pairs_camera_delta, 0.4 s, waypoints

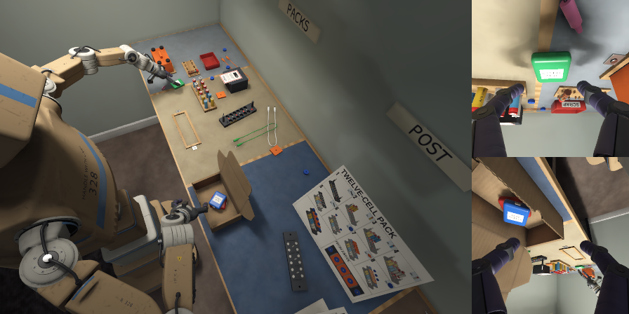R -168 178 905, 6 -11 99, -99 -13 4, 83, tips 0 -50 146, 0 49 147. L -359 -451 1367, 47 9 88, -59 -70 39, 73, tips 0 45 146, 0 -45 147. Base. Camera 1869, 3 -50 -86

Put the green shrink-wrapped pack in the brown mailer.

R: position x=-1 y=+1 z=+0 grip=+1 thumb thumb_x=+0 thumb_y=+0 thumb_z=+0 index index_x=+0 index_y=+0 index_z=+0 | L: position x=+6 y=+12 z=+33 rotation rx=+0.4 ry=-0.2 rz=-0.1 grip=-4 thumb thumb_x=+0 thumb_y=-2 thumb_z=+0 index index_x=+0 index_y=+4 index_z=+0 | base forward=+0 left=+0 turn_left=+0.0
